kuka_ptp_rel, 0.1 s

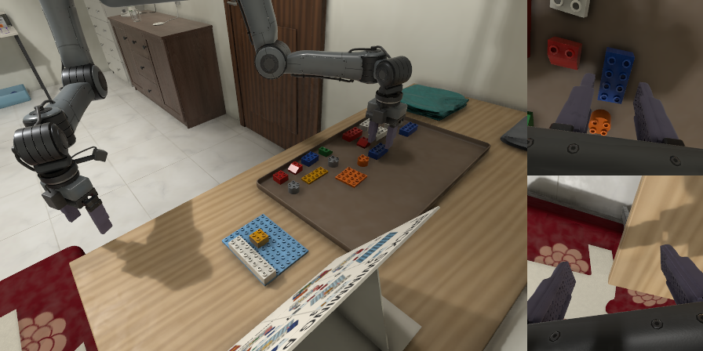R joints 9 -2 -6 87 -10 -97 46, 482 -180 78, -1 0 -100, 50 87 -1, 94. L joints 6 6 69 85 -49 -95 -72, 260 604 55, 0 0 -100, 78 62 0, 44. Torso joints 522. Base. Camera 1018 210 560, -79 3 -61, 10 99 -7

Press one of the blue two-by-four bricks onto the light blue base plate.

L: PTP_REL {A1 -0.02, A2 0.17, A3 -0.10, A4 -0.20, A5 -0.08, A6 0.00, A7 -0.15}
